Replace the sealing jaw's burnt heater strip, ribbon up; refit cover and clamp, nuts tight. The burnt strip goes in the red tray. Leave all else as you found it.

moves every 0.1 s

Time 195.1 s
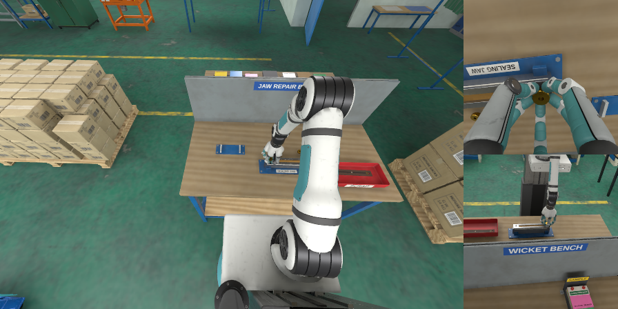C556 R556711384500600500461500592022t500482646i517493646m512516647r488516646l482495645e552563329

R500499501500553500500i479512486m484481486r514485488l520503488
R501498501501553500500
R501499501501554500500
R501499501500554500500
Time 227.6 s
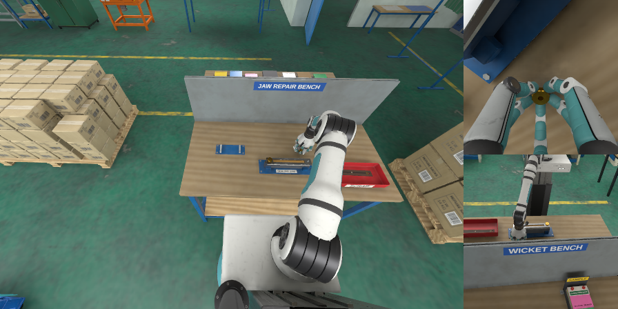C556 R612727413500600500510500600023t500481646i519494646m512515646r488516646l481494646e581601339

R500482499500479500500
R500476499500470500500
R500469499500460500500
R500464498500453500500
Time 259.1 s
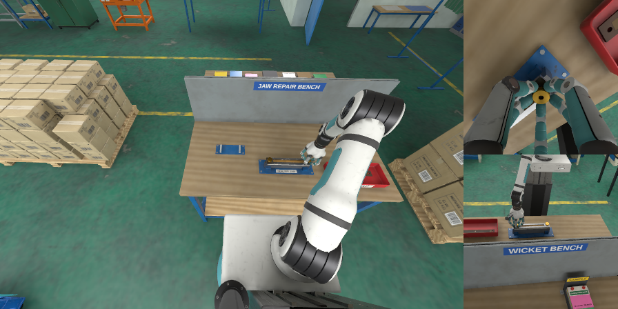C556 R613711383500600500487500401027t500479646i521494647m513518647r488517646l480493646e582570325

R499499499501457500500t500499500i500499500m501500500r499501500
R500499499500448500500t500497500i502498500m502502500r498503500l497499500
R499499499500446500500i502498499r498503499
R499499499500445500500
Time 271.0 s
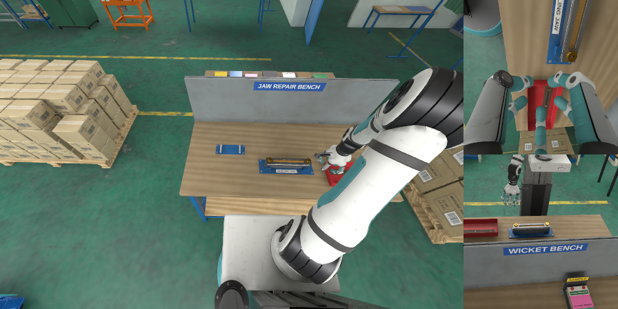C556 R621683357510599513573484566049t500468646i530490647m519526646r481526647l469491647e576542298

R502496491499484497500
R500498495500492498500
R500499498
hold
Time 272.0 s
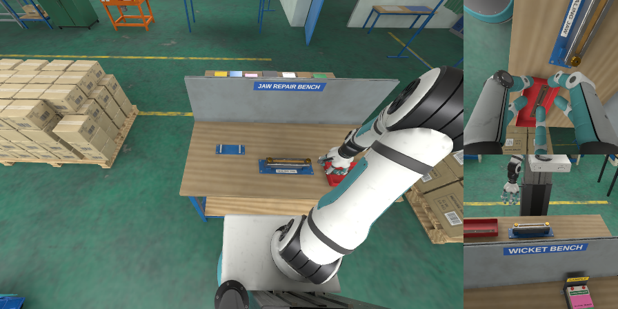C556 R622682355511598514562482576049t500468646i530490647m519526646r481526647l469491647e575541296

done
